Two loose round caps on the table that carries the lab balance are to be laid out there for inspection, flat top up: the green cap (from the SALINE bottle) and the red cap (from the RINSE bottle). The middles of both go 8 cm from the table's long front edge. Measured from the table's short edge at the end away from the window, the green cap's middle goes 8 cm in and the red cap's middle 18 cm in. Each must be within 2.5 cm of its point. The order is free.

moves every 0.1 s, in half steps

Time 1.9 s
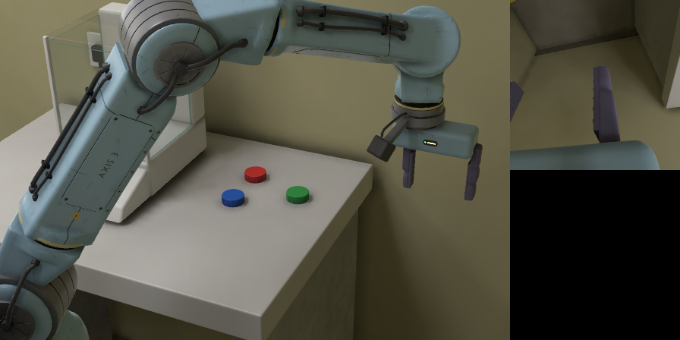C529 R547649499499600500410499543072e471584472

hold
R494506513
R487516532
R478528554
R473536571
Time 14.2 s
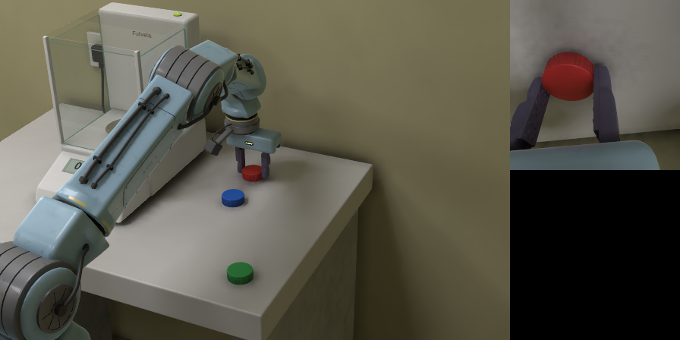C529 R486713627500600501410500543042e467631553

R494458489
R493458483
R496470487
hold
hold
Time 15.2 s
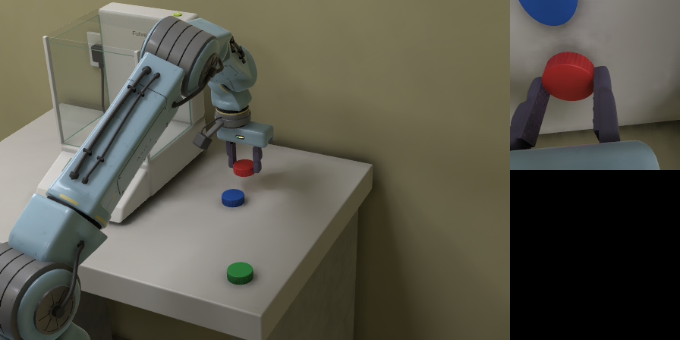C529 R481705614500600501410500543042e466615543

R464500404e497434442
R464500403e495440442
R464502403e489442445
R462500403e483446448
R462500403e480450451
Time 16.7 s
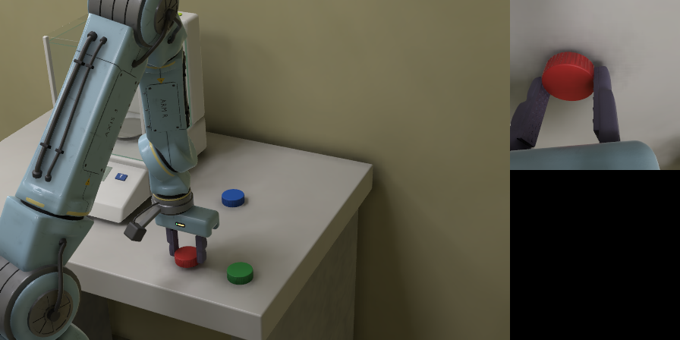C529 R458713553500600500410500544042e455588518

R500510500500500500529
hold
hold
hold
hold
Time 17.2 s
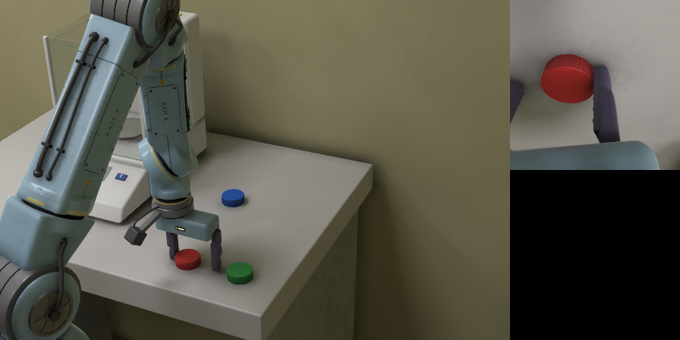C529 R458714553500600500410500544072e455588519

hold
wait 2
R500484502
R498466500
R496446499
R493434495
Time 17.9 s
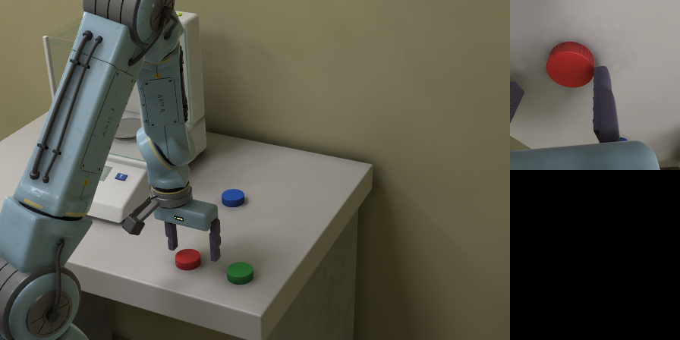C529 R458707553500600500410500544072e454584513

R490428485
R486434474
R485446472
R486460476
R492480485
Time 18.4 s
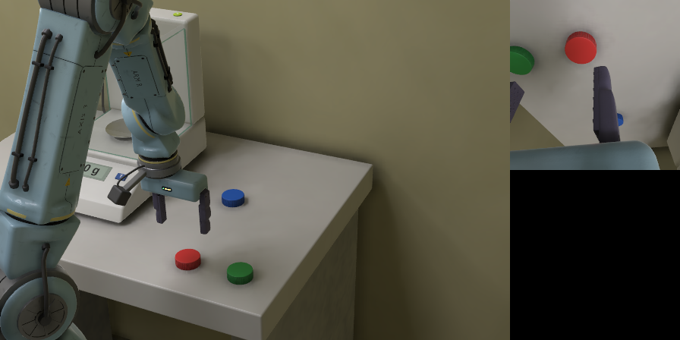C529 R454691547500600500410500544072e444575498

R497494494
hold
hold
hold
hold
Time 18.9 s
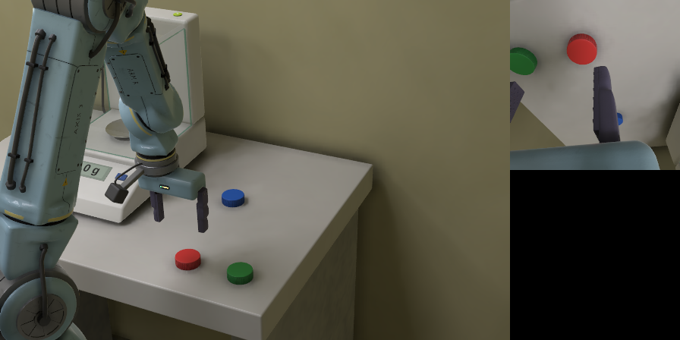C529 R454690547500600500410500544072e443575497

hold
hold
hold
hold
hold
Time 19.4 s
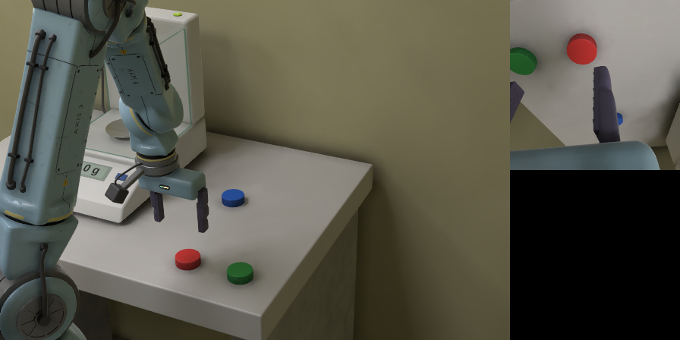C529 R454690547500600500410500544072e443575497

done
